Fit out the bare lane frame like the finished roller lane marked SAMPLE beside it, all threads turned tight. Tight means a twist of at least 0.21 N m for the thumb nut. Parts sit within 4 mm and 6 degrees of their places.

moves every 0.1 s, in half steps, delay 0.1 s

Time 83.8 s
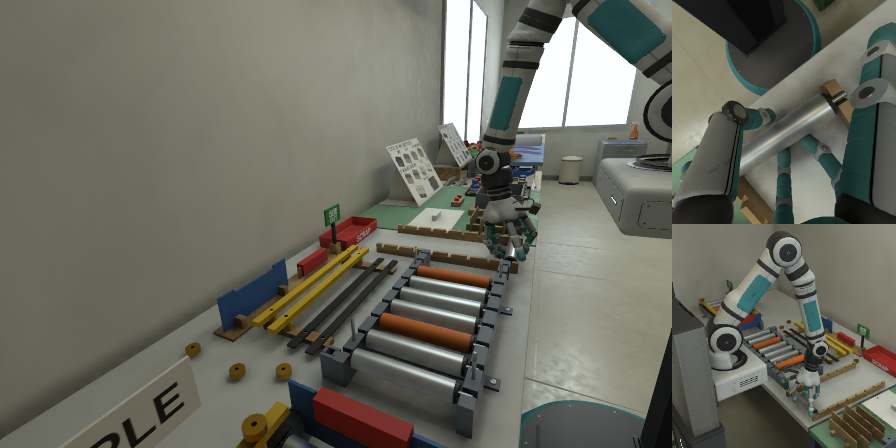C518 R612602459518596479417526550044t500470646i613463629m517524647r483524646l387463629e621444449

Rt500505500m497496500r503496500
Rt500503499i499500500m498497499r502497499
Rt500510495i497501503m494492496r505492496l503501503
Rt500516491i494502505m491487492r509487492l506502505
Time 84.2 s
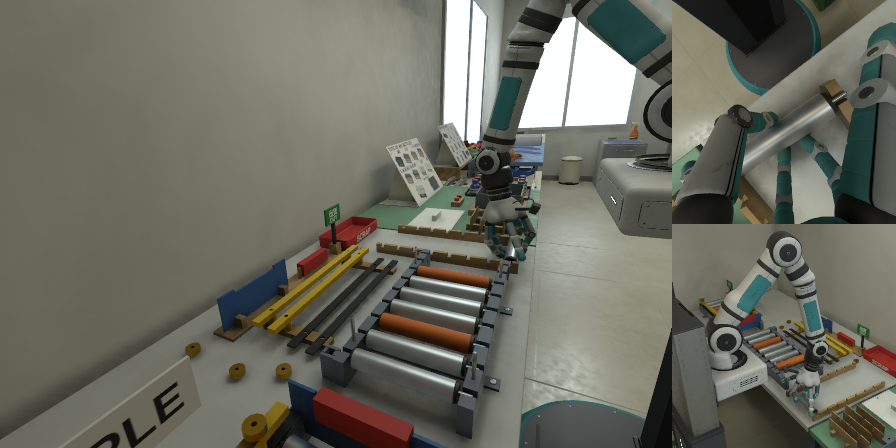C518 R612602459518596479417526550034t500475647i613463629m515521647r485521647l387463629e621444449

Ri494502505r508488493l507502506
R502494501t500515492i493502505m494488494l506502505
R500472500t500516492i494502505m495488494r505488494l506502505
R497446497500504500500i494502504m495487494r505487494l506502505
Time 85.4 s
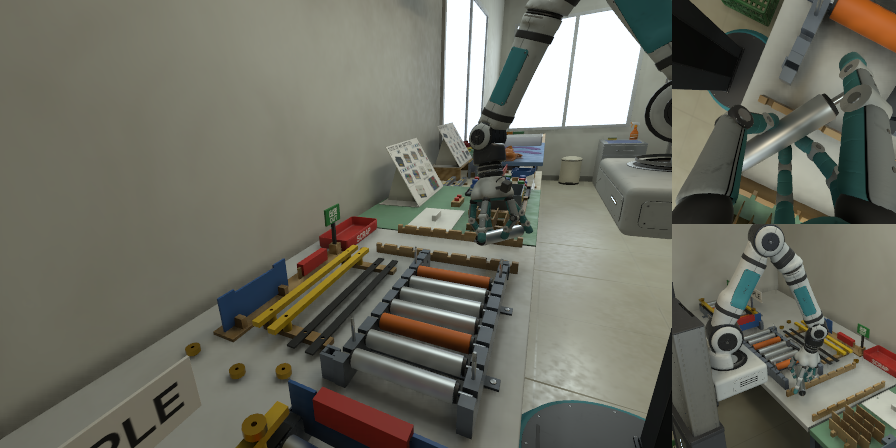C518 R595585451500595470454527585029t500477646i593470643m512519645r488519645l405469643e628435437

R446494473487554501500i498501501r500490496l503501501
R445494475485554500500m500490496l502501501
R444494474481554499500t500513494i498501501r499491497
R444494472479552498500t500512494m501491497
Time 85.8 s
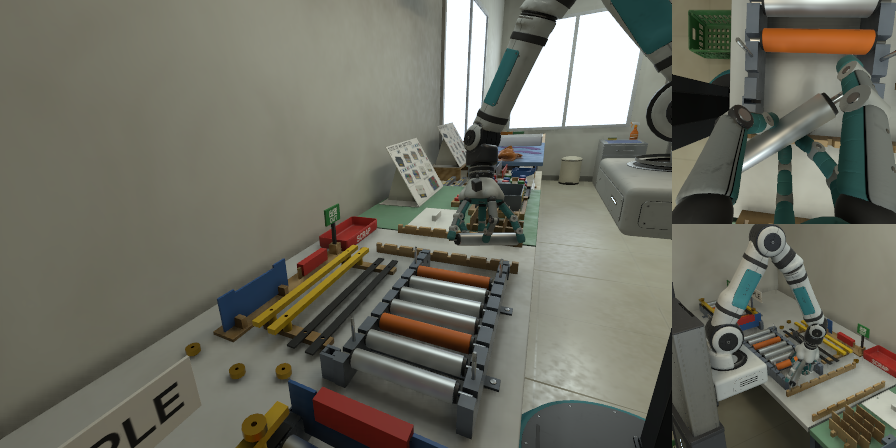C518 R582584445488592463489536593029t500476646i591471645m512518645r488518645l410471644e626436437

R446494473479552498500r498491497
R446496473477550497500i499500500
R447512476476548496500m502491497r498491497
R453532478477542497500
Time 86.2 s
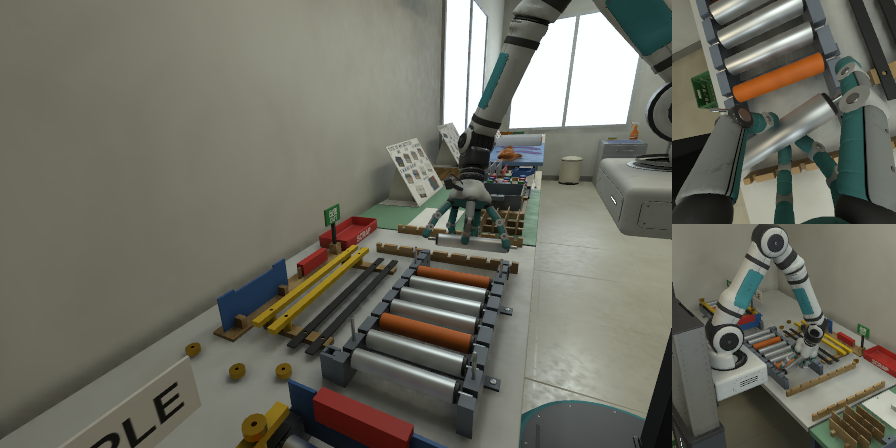C518 R570583439475587457524549584029t500476646i589471645m512518645r488518645l411471645e622438437

R471544486484528497500
R490542494
R500526500
R504510500r497491497
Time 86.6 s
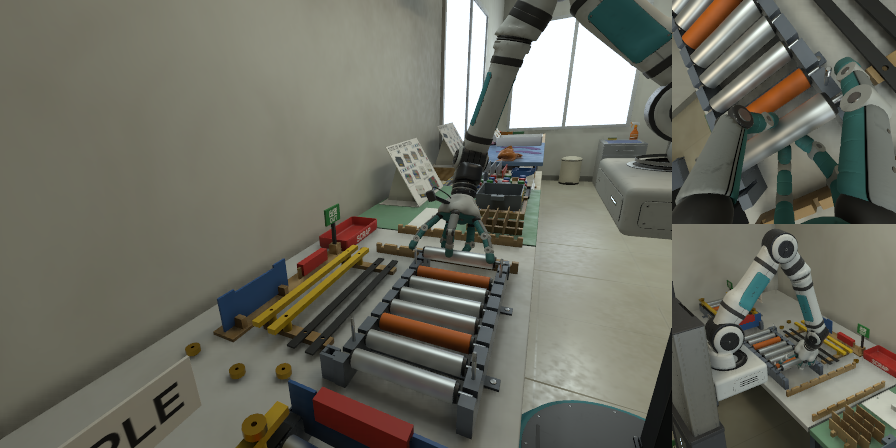C518 R562591436467582453542557571029t500476646i589471645m513518645r488518645l411471645e614445442

R504500502500502500500
hold
hold
R502510501t500513493m502491497
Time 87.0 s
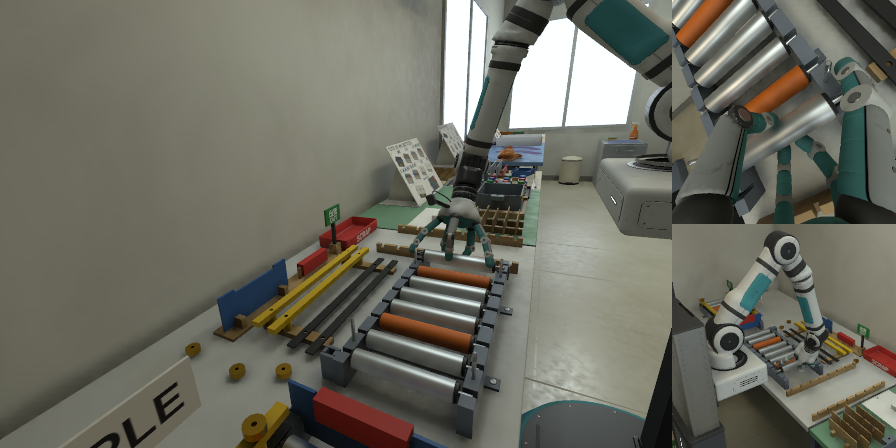C518 R563592436467582453542557570030t500476646i589471645m513518645r487518645l411471645e613446443

R502522501498498499500
R502526501
R502520501t500514493m502490497r498490497
R504510500t500515492r498489496
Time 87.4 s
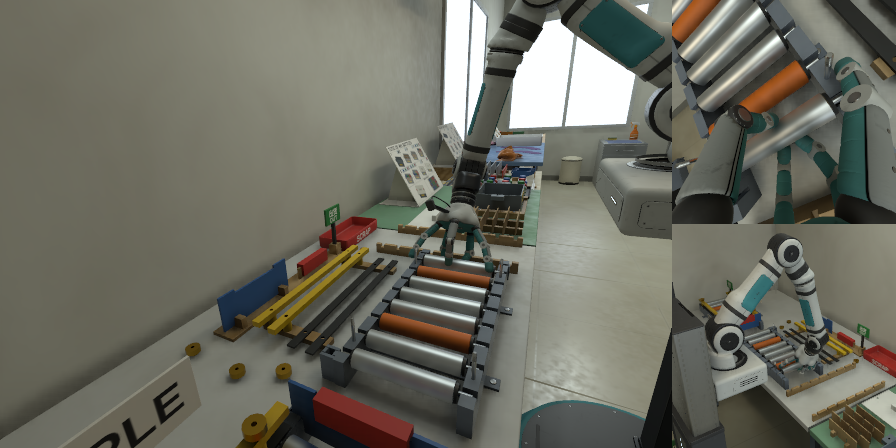C518 R562596436468582452542557570030t500476646i589471645m513518645r487518645l411471645e610449445

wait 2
Rm502489496
Rt500511495m499494498r501494498
Rt500504498m500497499r500497499
Rt500499500m500501500r499500500
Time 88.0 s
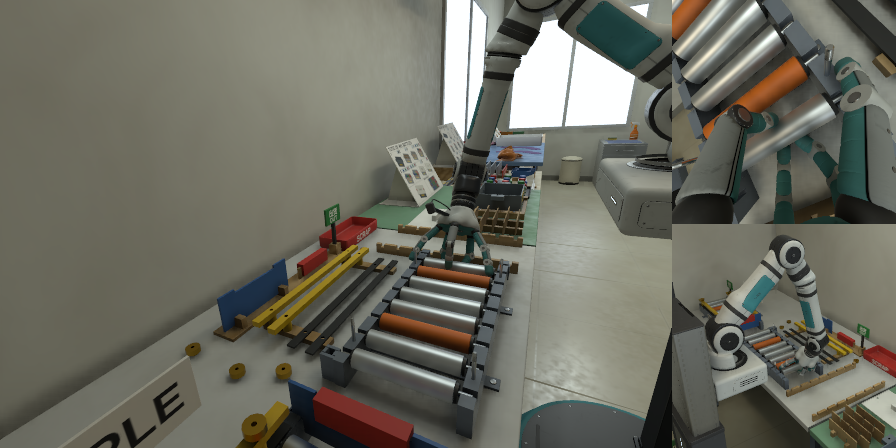C518 R563598436468582452542557570030t500475646i589471645m513518645r487518645l411471645e609450446

Rm501501500r499500500
Rr499501500
Rt500500499m502501500r499501500
R502500501t500498500m502502500r497503500
Rt500497500m502502500r497503500
Rt500497500r498502500
Rt500499500m501501500
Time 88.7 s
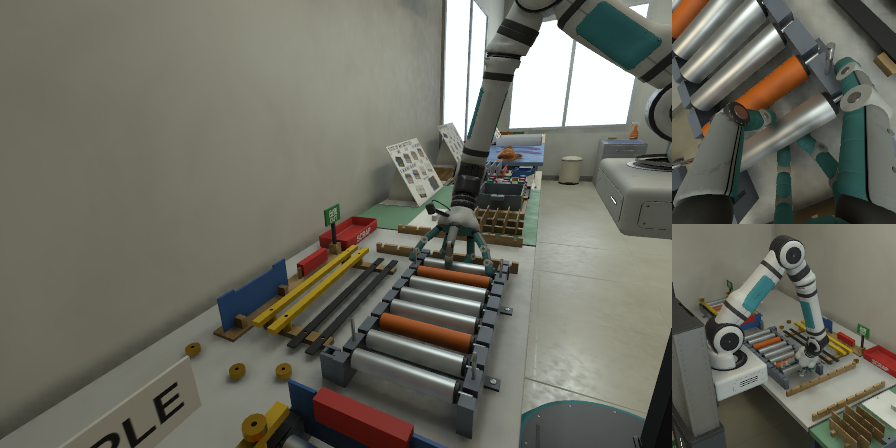C518 R563598436468582452542557570038t500471646i589471645m515521645r484521645l411471645e609450446

R502494501t500501500
R509474510
R513448516i507498497m501502500r500501500l493498497
R504420510504496502500t500499500i513496492m502502501r499502501l487496493
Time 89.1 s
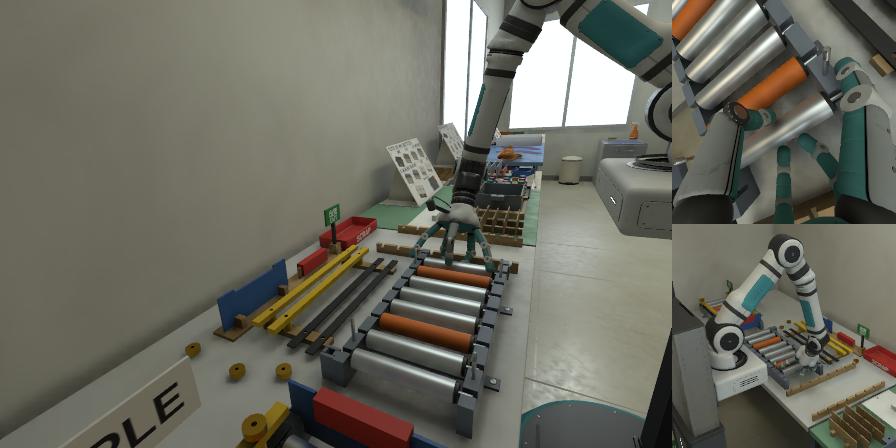C518 R564595437468582452542557570039t500471646i589471645m516521646r484522645l410471645e611449445

R487408495507490503500i516495490m502502501l487495492
R453432472518474508500i513496491m501502501r499502501l488495491
R422468452530458511500i510497493l489496491
R405492443535450510500i508497494l491497493
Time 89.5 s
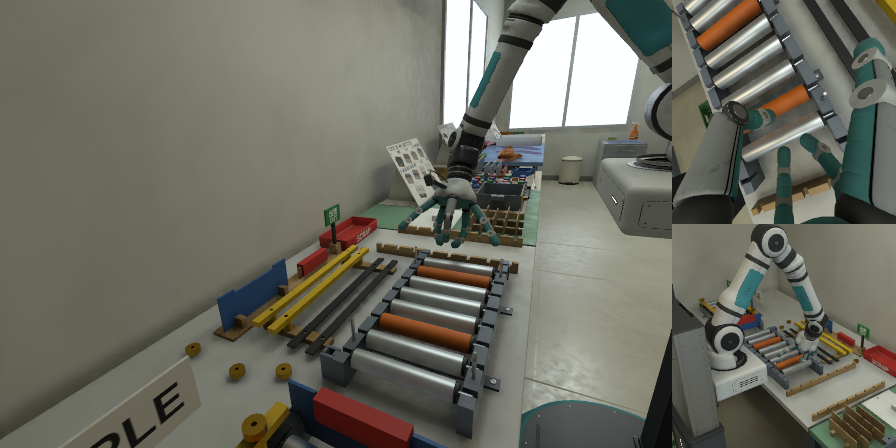C518 R558580434470585457530551581043t500470646i606466635m517524646r483524646l395466636e619438435

R403500442535446510500l494498495
R405502443533444509500m501500500
R405502443532444507500i502500498
R405502443530444506500l498499498
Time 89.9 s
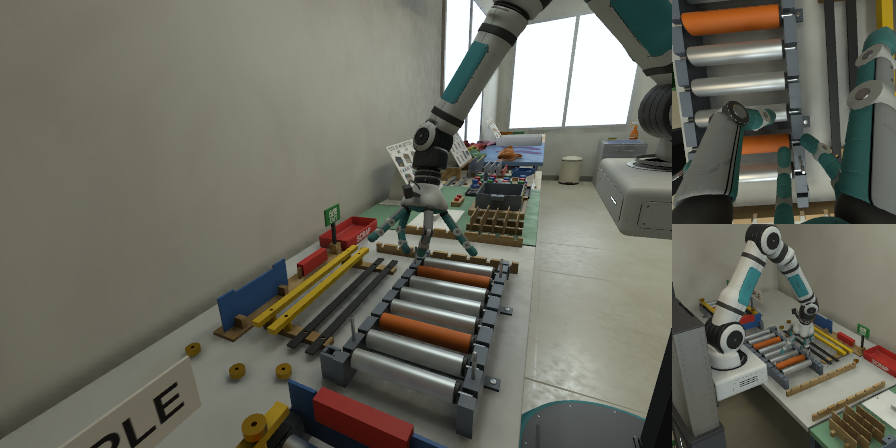C518 R537580422480593470491529595043t500470646i611464631m518524647r483524646l389464631e610441424

R403502442529442503500i503499497
R403502442528442501500l497499497
R405502443527440498500l499500499
R405504443525440497500
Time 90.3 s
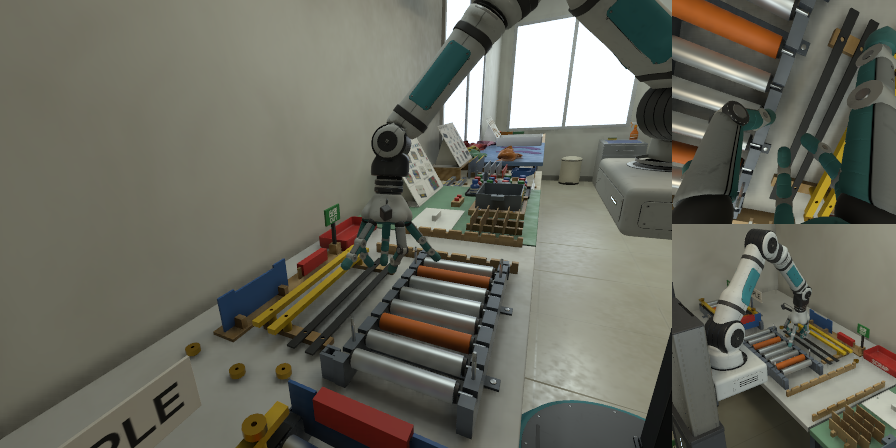C518 R516581410489598484451509586044t500470646i612464630m518524647r483524646l388463630e598449415

R407506443524442495500t500499500l498500498
R414516446520446493500
R426528454516452494500
R455538472509470495500
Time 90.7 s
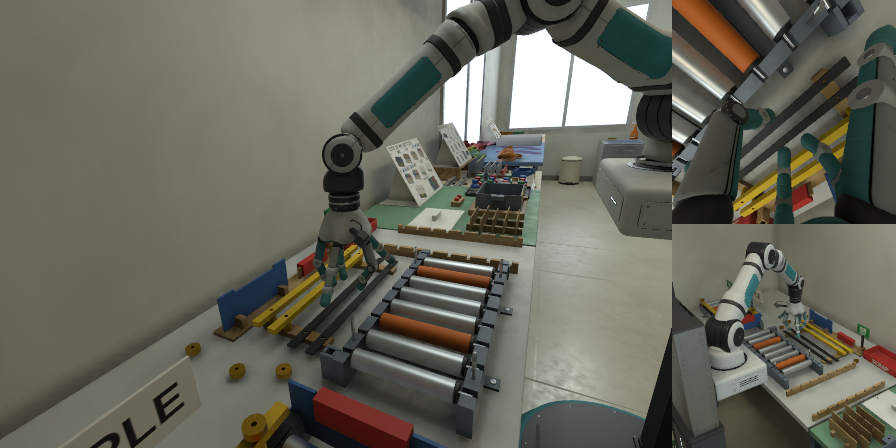C518 R496584399499600497420501559044t500470646i612464630m518524647r483524646l389464631e585464405

R482538490504488500500
R498522499
R503506499499500502500
hold
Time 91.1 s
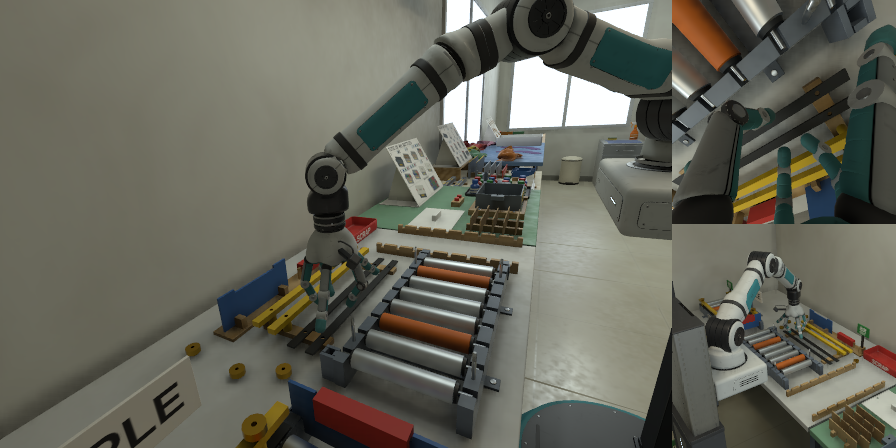C518 R492591396500600501414500551044t500469646i612464630m518524647r483524646l389464631e579475402

hold
Rt500501500i501500499m499499500r501499500l498499498
Rt500504500m497496500r502496500
hold
Rt500504500m497496500r503496500
Rt500504500m497496500r503496500
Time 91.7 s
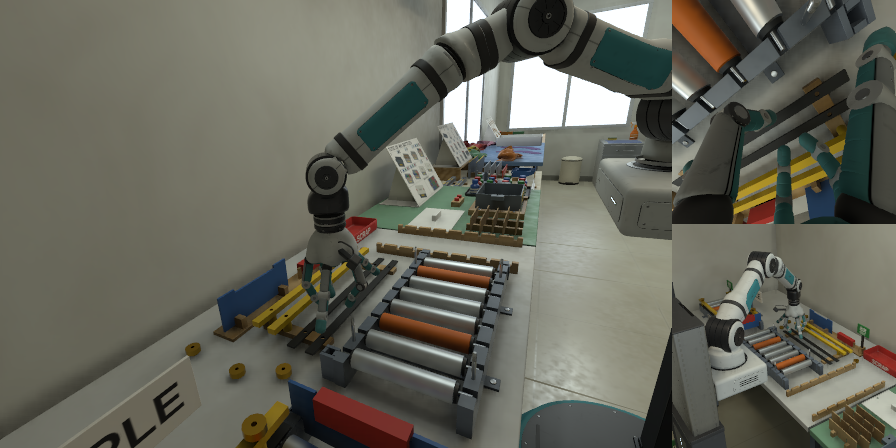C518 R492591396500600500414500551038t500472646i611464631m516521647r484522647l388464630e579475402

Rt500504500
Rt500501500m499499500r501499500
Rt500506497i501500499m496495497r504495497l501500501
R505498504t500501500i502499498m499499500r501499500l499500499
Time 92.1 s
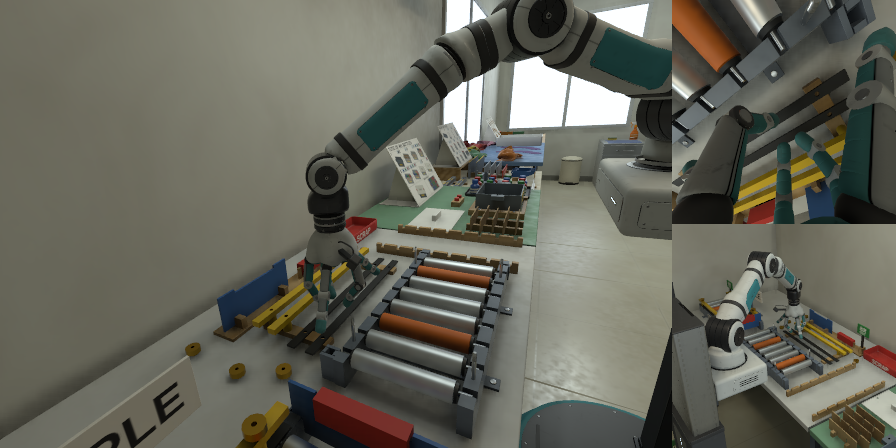C518 R492591396500600500414500551029t500477646i611464631m513518647r487518647l388464630e579475402

R514502519t500502499i502499498m498498499r501498499l500500499
R524508536t500506497i499500500m496495497r503495497l502501501
R534512553t500512494i495501504m493490494r507490494l505501504
R538514564i493502506m494492496r506492496l505502504
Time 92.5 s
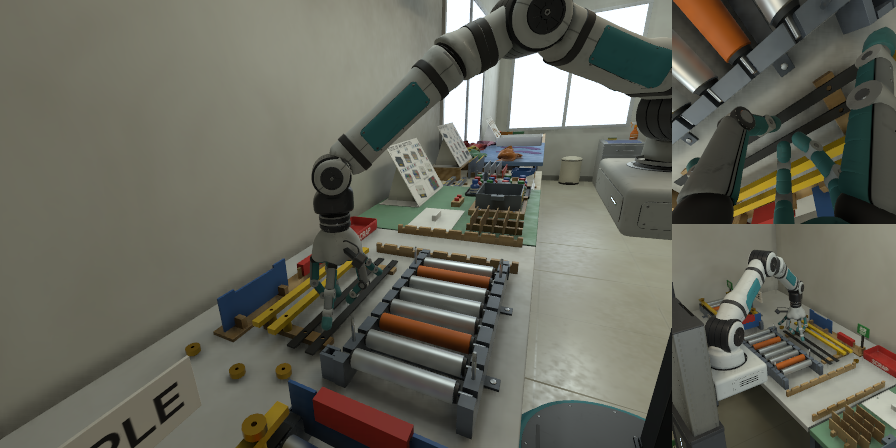C518 R495593401500600500414500551018t500483643i609464632m510513644r490513644l392465634e580473404

R541516567t500504498i495502504m497496498r503496498l504501503
R540518565t500490506i508498493m506509505r494509505l491497492
R535526552i508497493l488496490
R526532537i507498494l490497491
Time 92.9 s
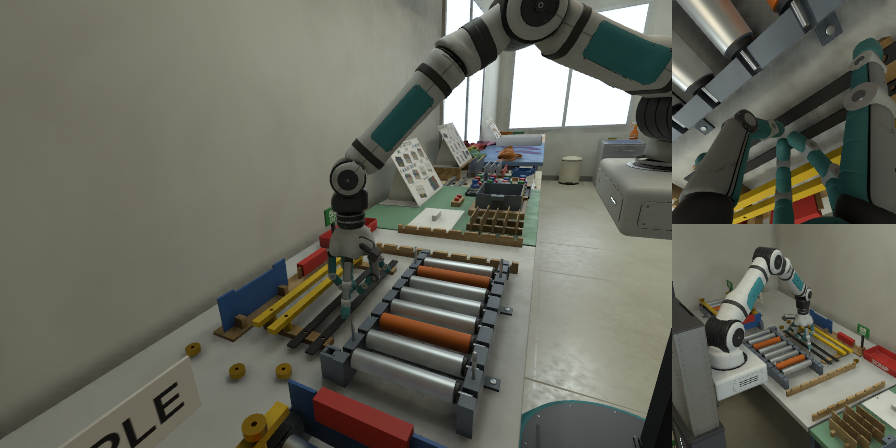C518 R503597415500600500414500551015t500484644i607465634m509512644r491512644l395466636e582469411

R515530521i504499496l494498494
R506526507
R502514501l498499498
hold
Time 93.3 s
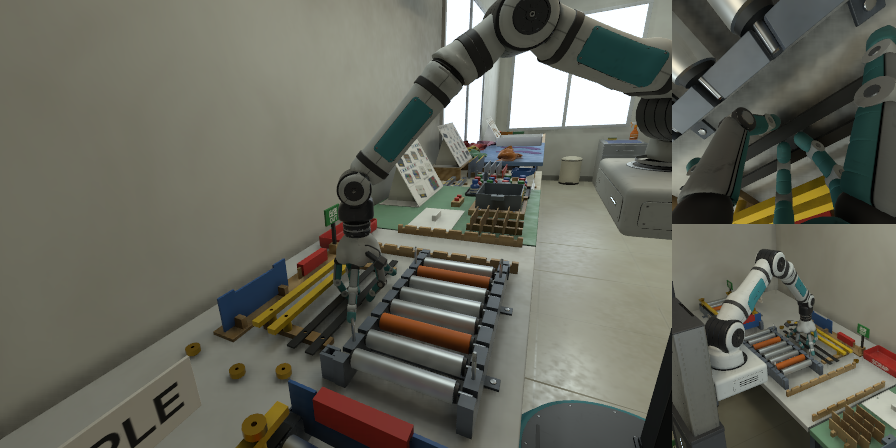C518 R505604418500600500414500551027t500479646i612464630m513517646r487517646l391464632e581471413

hold
Rl496499496
Rt500501500m499499500r501499500
Rt500504500m497496500r503497500
Rt500504500
Rt500504500m497496500r503496500
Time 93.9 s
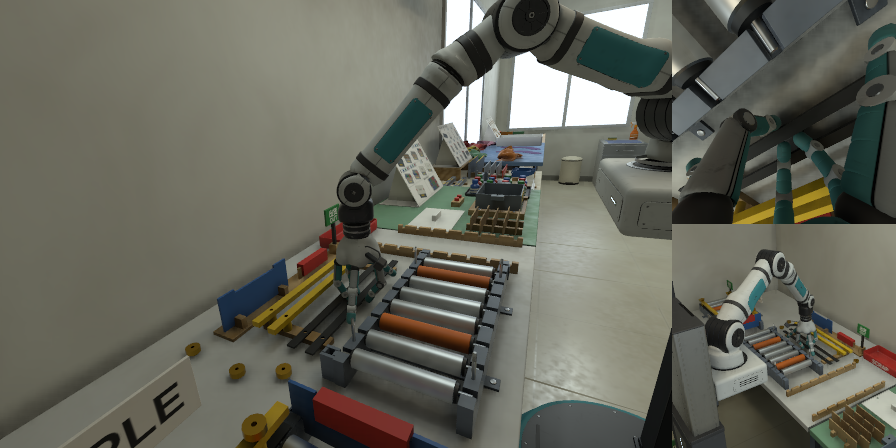C518 R505604418500600500414500551022t500481646i613464629m511515647r489516646l390464632e581472413

Rm497496500r503496500
Rt500499500m500500499r503496500
Rt500506497i499500501m496495497r503496497l497499497
Rt500518489i496501504m491487491r508488491l500500499
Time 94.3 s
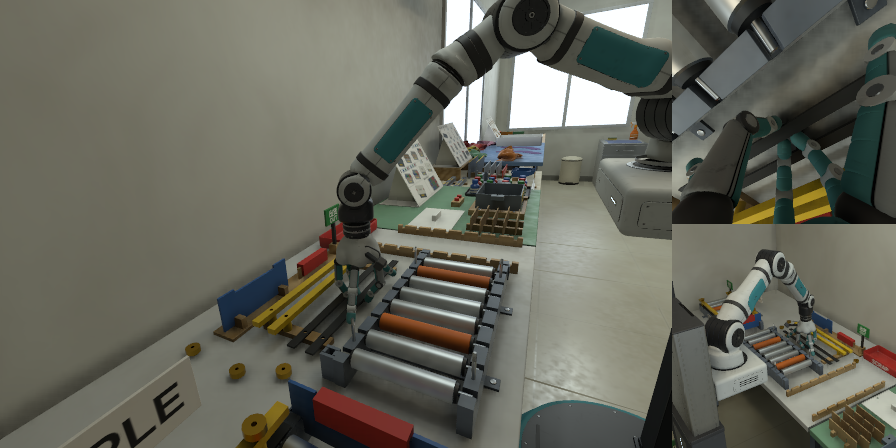C518 R505604418500600500414500551018t500481647i613464629m510514647r491513647l390464632e581472413

Rt500528481i494502505m486480485r512482485l503501502
Rt500529479i494502505m487479484r512480484l505502504
R504494502i494502505l504501503
R502472501i494502505m490479484l502501502
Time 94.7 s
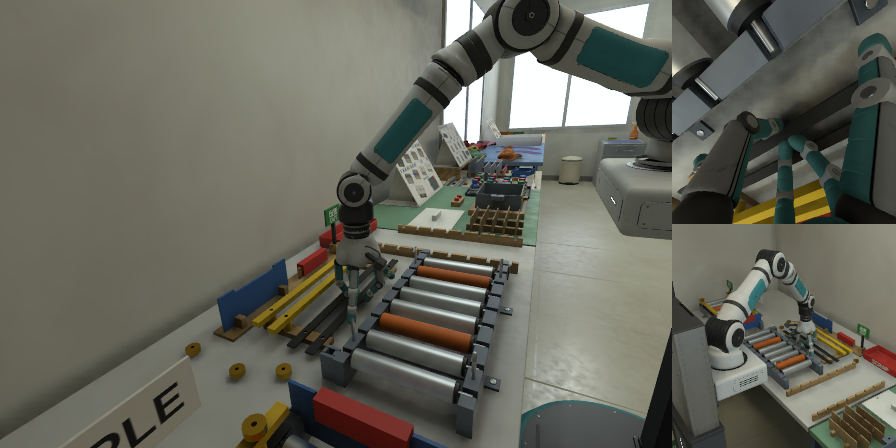C518 R505604418500600500414500551013t500485646i607465634m506512645r493512645l398467638e581472413

R504442500t500527480i494502504m490478484r510479485l501500501
R512414492i494502504
R529404482i493502504m491478485
R552420465i493502504
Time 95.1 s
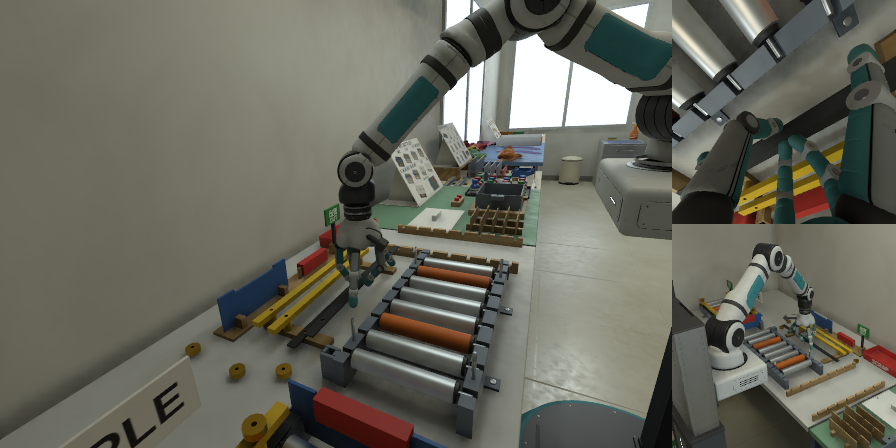C518 R507591417500600500414500551013t500485645i600468639m506512645r493512645l400467640e585465413

R576444449501500498500i493502504r509479485
R588464440503500497500i493502504
R590472436
R592476437m492478485
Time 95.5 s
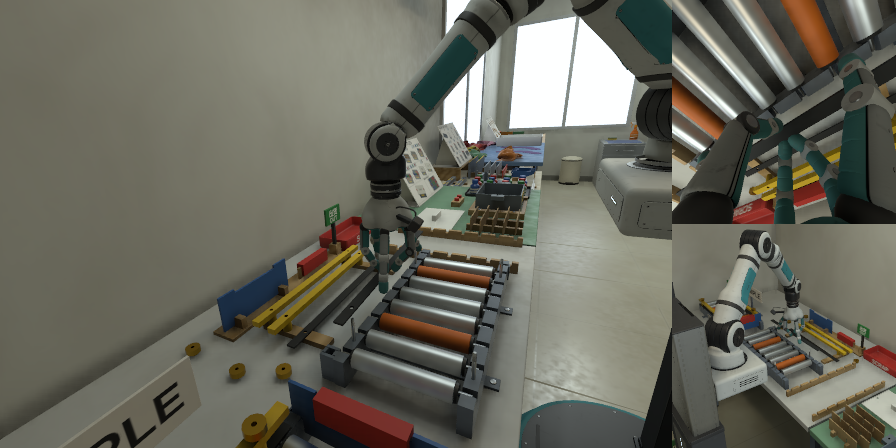C518 R522580406500600502414499551013t500485645i592470644m506512645r493512645l400467640e597450408

R591476438502500496500
R593476439m492477485r508478485
R592476437502500496500
R592474437
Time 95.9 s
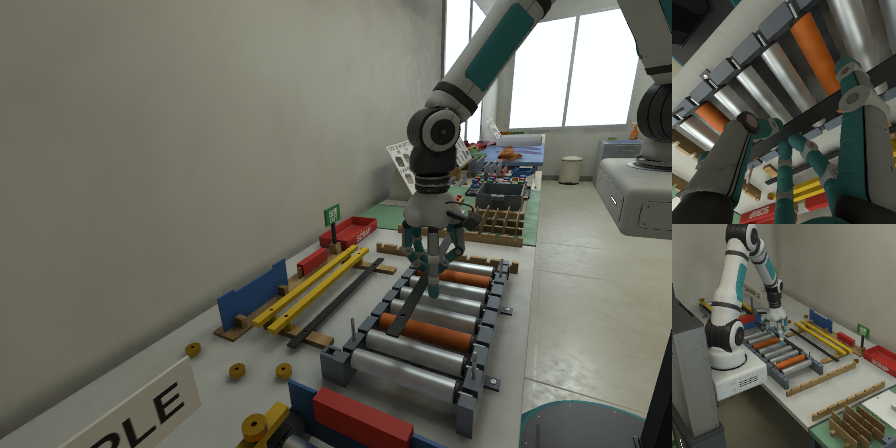C518 R542575393501600503414500551013t500484646i590471645m507512645r493512645l400467640e609440402

R589478438503500499500
R578496448m493477484r507478485
R560514460501500498500
R533530479
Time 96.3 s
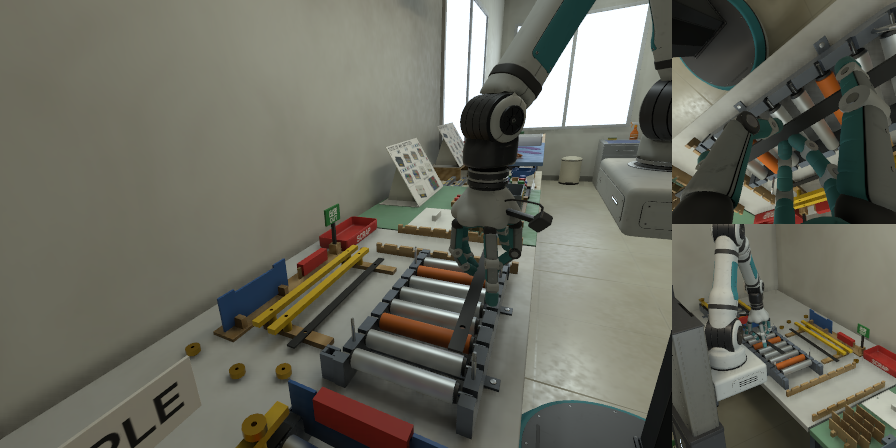C518 R559573381502600505414499551013t500484646i590471645m507512645r493512645l400467640e621433397

R512536492m494477485
R504526502
hold
Rr506478486
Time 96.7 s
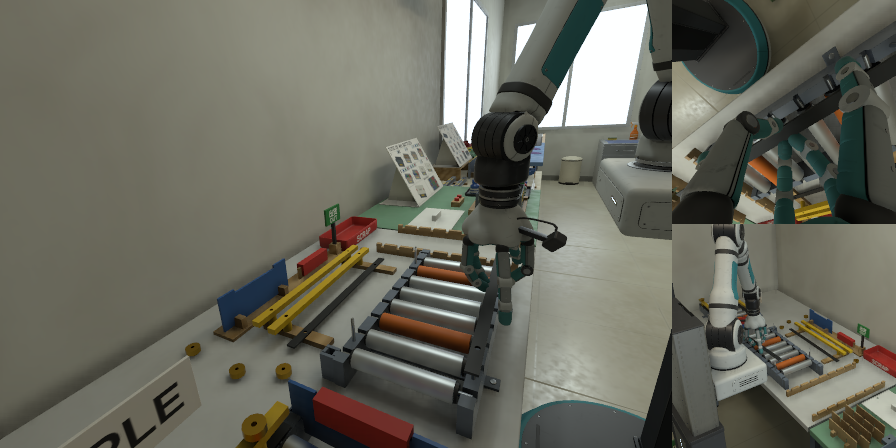C518 R561579379503600505414500551012t500484646i590471645m507512645r493512645l400467640e619435395

hold
Rm495477486
R500504500
R498510499
R497510501
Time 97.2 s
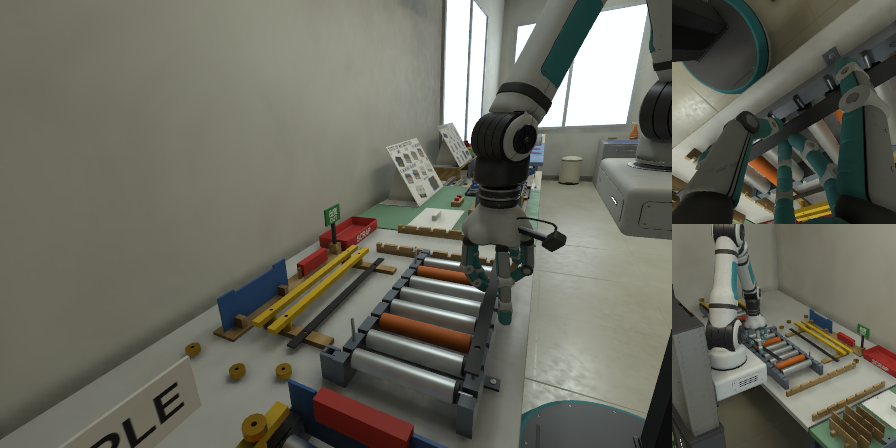C518 R561579379503600505414500551013t500484646i590471645m507511645r493512645l400467640e618435395

R499506502t500528479m496477485r505478486
R498506504
R501506503
R501504503
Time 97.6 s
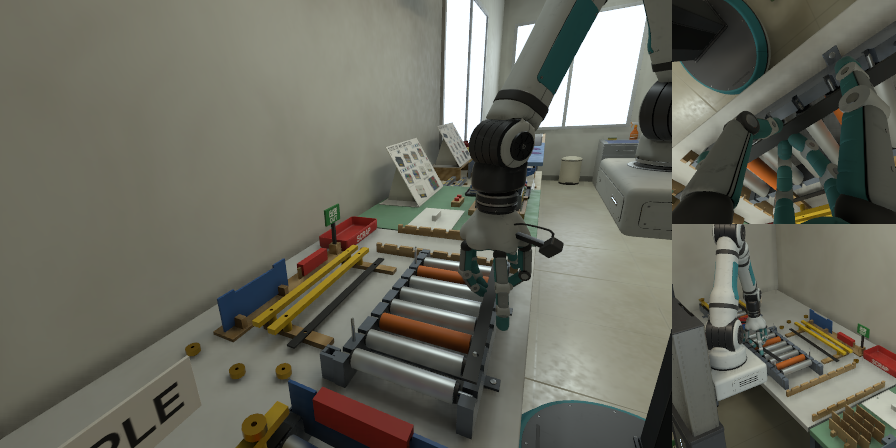C518 R561582379503600505414500551013t500484646i590471645m507511645r493512645l400467640e616436394

hold
Rm497477486r504478486
hold
hold
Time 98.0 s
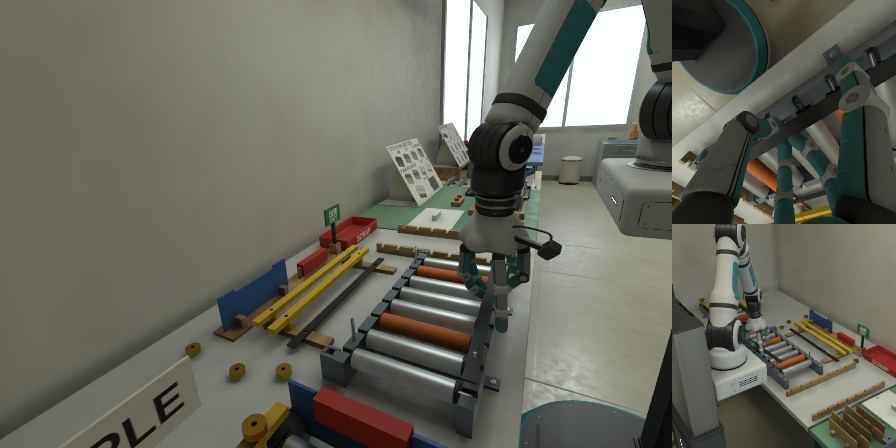C518 R560582379503600505414500551013t500484646i590471645m507511645r493512645l400467640e615437394

R504504500497500501500
R504508500494502504500r503478487
R506510502492502503500
R506506502494500504500
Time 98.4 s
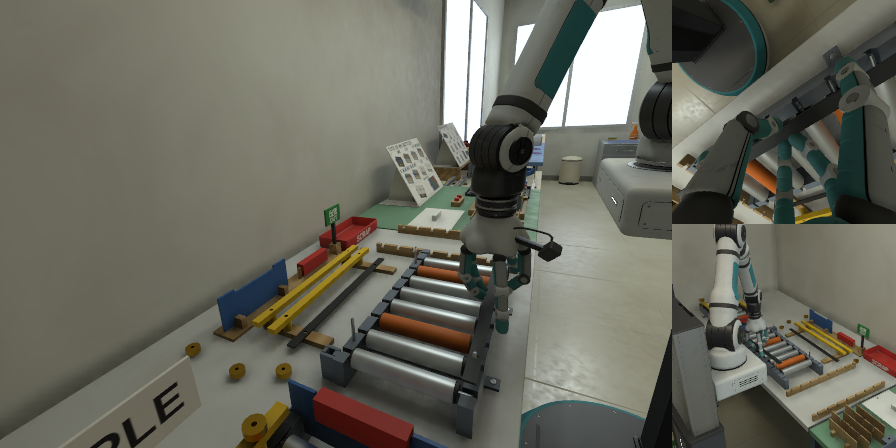C518 R561584379502600503414500552013t500484646i590471645m508511645r493511645l400467640e615437394

R504504500497500503500
R504502500497500503500m498477487r502478488
R504502500
R504502500497500501500
